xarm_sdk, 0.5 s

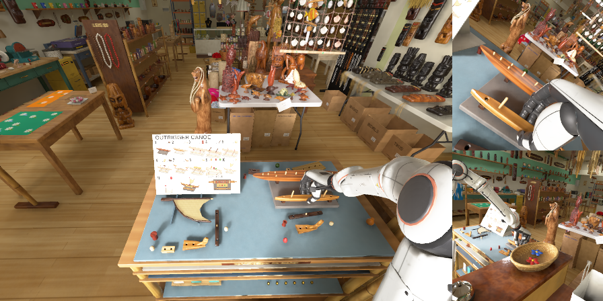R 657 44 67, 2 2 -100, 91 41 2, 23, tips 22 44 176, 34 88 178, 9 88 178, -14 61 80, -31 59 72. Base. Camera 21 189 758, 72 30 -62, 38 -92 0
arm.set_servo_cartesian([656.9, 44.3, 66.7, 178.7, -0.5, 114.5])
arm.set_gripper_position(143)
arm.move_thumb(21.8, 44.0, 176.4)
arm.move_index(34.0, 88.3, 177.9)
arm.move_middle(9.0, 88.0, 177.9)
arm.move_ring(-14.3, 60.5, 79.7)
arm.move_little(-31.1, 59.3, 72.3)
base.move(0.0, 0.0, 0.0)

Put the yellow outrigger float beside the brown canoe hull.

arm.set_servo_cartesian([657.1, 44.4, 66.9, 178.6, -0.5, 114.5])
arm.set_gripper_position(213)
arm.move_thumb(21.8, 38.4, 176.4)
arm.move_index(34.0, 93.4, 177.8)
arm.move_middle(9.1, 94.3, 178.0)
arm.move_ring(-14.3, 58.6, 85.2)
arm.move_little(-30.6, 57.3, 76.3)
base.move(-0.2, -0.1, 0.0)
